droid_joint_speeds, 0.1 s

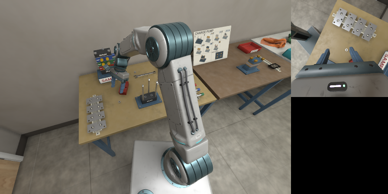R joints -24 33 10 92 19 65 61, 450 343 204, -33 24 -91, 60 80 -1, 66. Torso joints 531. Base. Camera -3 153 734, 59 2 -80, 3 -100 0

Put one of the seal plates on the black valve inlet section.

[-0.06, 0.49, 0.06, -0.38, 0.41, -0.18, 0.34, 0.40, 0.000, 0.000, 0.000, 0.00]
